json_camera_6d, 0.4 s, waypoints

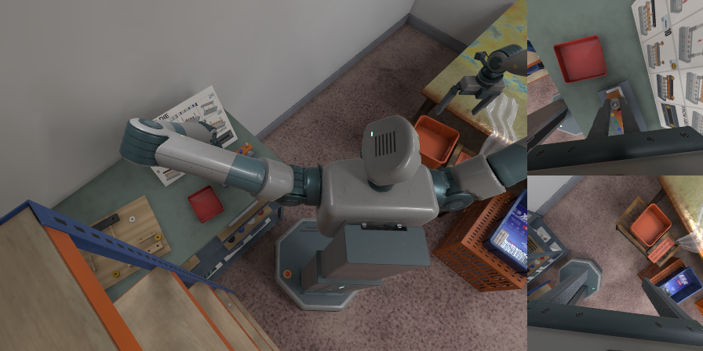R 752 -252 1127, 3 42 91, 100 2 -4, 128. L -204 -41 1264, 2 42 91, -47 -79 38, 21. Base. Camera 1253, -3 -42 -91
{"right": {"position": [0.752, -0.252, 1.127], "rotation": [0.037, -0.908, 0.418, 0.999, 0.022, -0.040], "gripper": 0.128}, "left": {"position": [-0.204, -0.041, 1.264], "rotation": [-0.881, 0.437, -0.181, -0.472, -0.794, 0.383], "gripper": 0.021}, "base": [0.000, 0.000, 0.000]}

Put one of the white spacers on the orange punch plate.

{"right": {"position": [0.752, -0.252, 1.127], "rotation": [0.037, -0.908, 0.417, 0.999, 0.023, -0.039], "gripper": 0.128}, "left": {"position": [-0.203, -0.031, 1.286], "rotation": [-0.885, 0.430, -0.177, -0.464, -0.799, 0.383], "gripper": 0.000}, "base": [0.000, 0.000, 0.000]}
